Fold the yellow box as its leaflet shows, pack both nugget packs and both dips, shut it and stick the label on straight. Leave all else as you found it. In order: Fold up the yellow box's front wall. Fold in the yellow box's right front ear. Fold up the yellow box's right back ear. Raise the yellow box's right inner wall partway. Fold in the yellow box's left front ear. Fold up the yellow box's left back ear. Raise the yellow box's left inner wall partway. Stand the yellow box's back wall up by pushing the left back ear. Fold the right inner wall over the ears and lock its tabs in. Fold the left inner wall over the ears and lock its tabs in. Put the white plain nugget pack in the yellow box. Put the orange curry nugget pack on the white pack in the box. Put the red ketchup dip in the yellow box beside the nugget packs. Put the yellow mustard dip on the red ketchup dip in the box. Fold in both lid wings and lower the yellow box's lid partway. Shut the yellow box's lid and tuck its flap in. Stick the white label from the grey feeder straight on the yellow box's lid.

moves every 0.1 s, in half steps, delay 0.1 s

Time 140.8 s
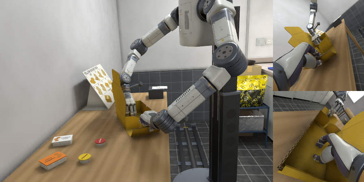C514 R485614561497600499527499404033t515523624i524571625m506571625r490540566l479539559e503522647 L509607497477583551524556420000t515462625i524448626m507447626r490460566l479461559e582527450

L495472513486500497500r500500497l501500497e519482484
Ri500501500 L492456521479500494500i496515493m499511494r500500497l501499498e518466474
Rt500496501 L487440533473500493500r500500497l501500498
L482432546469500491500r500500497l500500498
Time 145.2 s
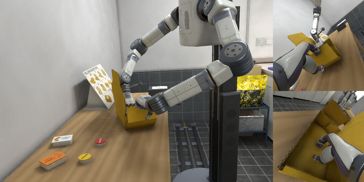C514 R485614561497600499527500404035t515521624i524571626m506571625r490540566l479539559e502522647 L504591510477582553523557421044t515483624i524423625m507424625r490460566l478461560e587527449

L483520554
Rt500499500 L483524550
L484526544e478520522
Rt500499501i501502500 L487528535498500500500i500501500
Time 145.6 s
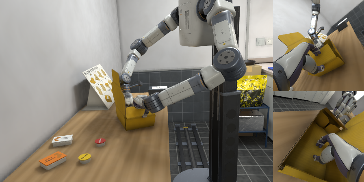C514 R485614561497600498527499404035t515521624i524571626m506571625r490540566l479539559e503522647 L501595522477582553523557422045t515483624i524423625m507424625r490460566l478461560e583533455

Rt500500501 L492526525494500499500i500501500
L494522519488500497500t500494500i499502500m500503500r500500499l501500499
Ri500501500 L496518517478496500500t500492500i499503500m500504500r500500497l501500498
L496516517474492505500l501500497
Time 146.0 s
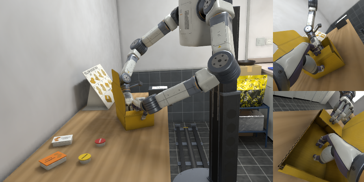C514 R485614561497600499527500404034t515523625i524572625m506571625r490540566l479539559e502521647 L499600527477584549524554419045t515483624i524423625m507423625r490460566l478461559e579535457

L497510510480494504500i500504499m500505499r500500497
Rt499499500 Lr500500497l500500498
Lt501497500i500502500m500502500r500500497l500500498
Ri500500501 Lt501498500i500501501r500499498l500499498
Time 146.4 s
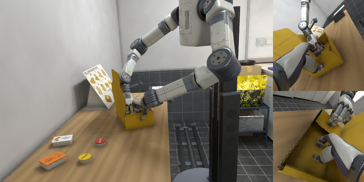C514 R485614561497600500527500404034t515522625i524572625m506571625r490540566l479539559e502521647 L499601529474589537526543414039t514480624i523426625m507426625r490460562l479461556e578532455

Lt501499500i500500501m499500500
Li500501500r500499501l500500501
L498510502500500500500t501494499i500503499m500502499
L500516502498500498500
